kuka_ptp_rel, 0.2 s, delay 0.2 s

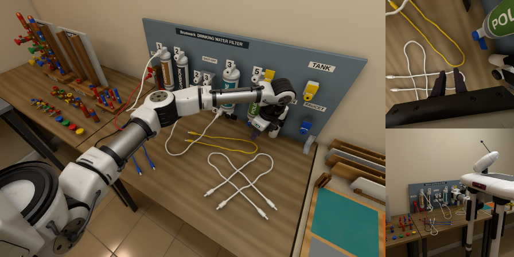R joints -10 90 86 67 -82 -100 -133, 833 -219 119, 3 16 -99, 97 -22 -1, 19. Torso joints 659. Base. Camera 294 -296 684, 57 39 -72, 54 -84 -4

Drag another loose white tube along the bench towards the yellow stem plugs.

PTP_REL {A1 2.85, A2 -1.18, A3 -0.68, A4 -4.73, A5 0.47, A6 1.36, A7 -2.22}
SET_torso({t1 -1.8})
